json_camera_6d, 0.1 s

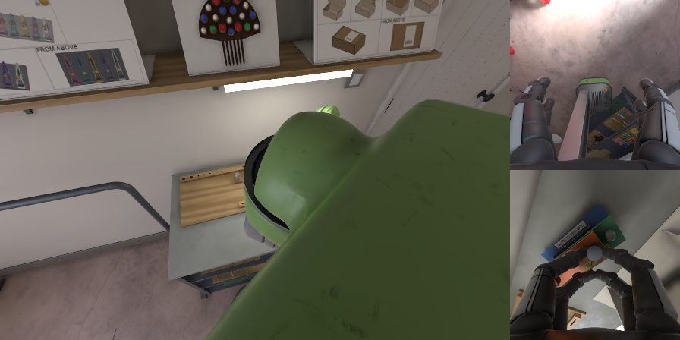R 291 -61 949, 0 62 79, 74 53 -42, 20, tips 18 -18 146, 18 18 147, -18 6 143, -18 -6 142. L -299 814 124, 0 62 79, -82 -45 36, 126, tips 18 74 147, 18 -74 147, -18 -74 147, -18 74 147. Base. Head -60 52. Camera 1661, 0 -62 -78
{"right": {"position": [0.291, -0.061, 0.949], "rotation": [0.678, -0.579, 0.453, 0.735, 0.531, -0.422], "gripper": 0.020, "thumb": [0.018, -0.018, 0.146], "index": [0.018, 0.018, 0.147], "middle": [-0.018, 0.006, 0.143], "ring": [-0.018, -0.006, 0.142]}, "left": {"position": [-0.299, 0.814, 0.124], "rotation": [-0.575, 0.644, -0.504, -0.818, -0.450, 0.359], "gripper": 0.126, "thumb": [0.018, 0.074, 0.147], "index": [0.018, -0.074, 0.147], "middle": [-0.018, -0.074, 0.147], "ring": [-0.018, 0.074, 0.147]}, "base": [0.000, 0.000, 0.000], "head": [-1.049, 0.901]}

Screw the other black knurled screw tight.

{"right": {"position": [0.286, -0.069, 0.953], "rotation": [0.955, -0.234, 0.183, 0.297, 0.747, -0.595], "gripper": 0.005, "thumb": [0.019, -0.005, 0.142], "index": [0.018, -0.001, 0.139], "middle": [-0.018, 0.000, 0.140], "ring": [-0.018, -0.001, 0.139]}, "left": {"position": [-0.299, 0.815, 0.124], "rotation": [-0.575, 0.645, -0.502, -0.818, -0.449, 0.360], "gripper": 0.126, "thumb": [0.018, 0.074, 0.147], "index": [0.018, -0.074, 0.147], "middle": [-0.018, -0.074, 0.147], "ring": [-0.018, 0.074, 0.147]}, "base": [0.000, 0.000, 0.000], "head": [-1.051, 0.901]}
